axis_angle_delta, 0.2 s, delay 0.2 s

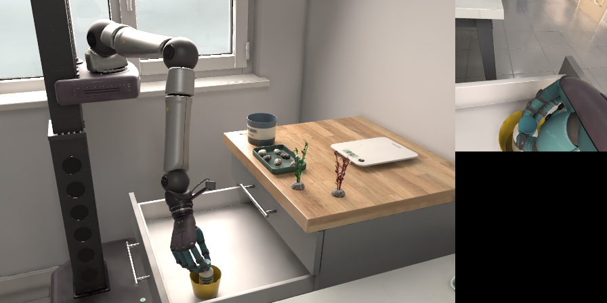R 209 -583 97, 40 -24 -88, -51 -86 1, 19, tips 15 28 124, 21 61 126, 4 62 125, -12 56 122, -27 58 110. Camera -48 -1461 823, 31 86 -40, 94 -34 0

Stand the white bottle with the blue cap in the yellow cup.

position: 0.0 0.0 0.3; rotation: 0.84 0.51 -0.16 0.2; gripper: 3.1; thumb: 0.0 -0.8 0.0; index: 0.0 0.9 0.0; middle: 0.0 0.7 0.0; ring: 0.0 1.1 0.0; little: 0.0 1.0 0.0
